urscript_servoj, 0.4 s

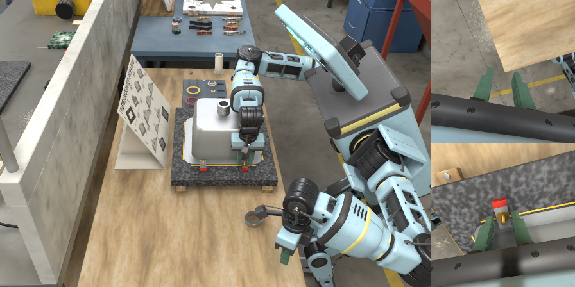R joints 129 11 -98 104 -86 86 2, 428 4 77, 1 -6 -100, 100 0 1, 29. L joints 148 92 -95 116 98 -108 -6, 371 486 190, 0 0 -100, -53 -85 0, 31. Torso joints 319. Base. Camera 608 1119 1076, -5 -77 -63, -100 4 3
servoj([2.2500, 0.2006, -1.7022, 1.8233, -1.5015, 1.4972, 0.0411]) # right
rq_move(188) # right
servoj([2.5778, 1.6058, -1.6539, 2.0314, 1.7182, -1.8865, -0.1055]) # left
rq_move(183) # left
set_torso([0.319])
set_base([0.000, 0.000, 0.0000])

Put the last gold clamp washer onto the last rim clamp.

servoj([2.3632, 0.2452, -1.5851, 1.8228, -1.3615, 1.6131, 0.0217]) # right
